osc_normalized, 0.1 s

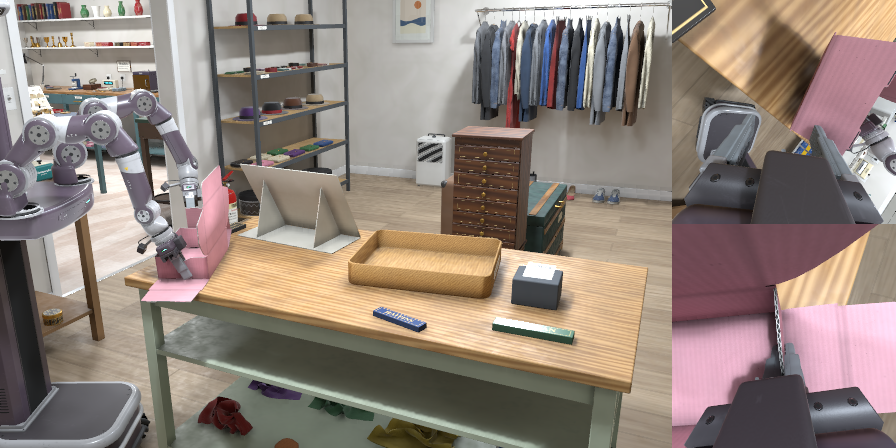R 511 -120 802, 44 3 -90, 2 -100 -2, 7. L 447 235 868, 16 -61 -78, 17 -76 63, 79. Base. Camera 1036 -1930 1514, -3 95 -30, 100 3 -2

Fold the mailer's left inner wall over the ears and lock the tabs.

[0.000, 0.000, 0.000, 0.000, 0.000, 0.000, 1.00, 0.038, -0.087, 0.025, 0.006, 0.001, -0.040, -0.98, 0.000, 0.000, 0.000]
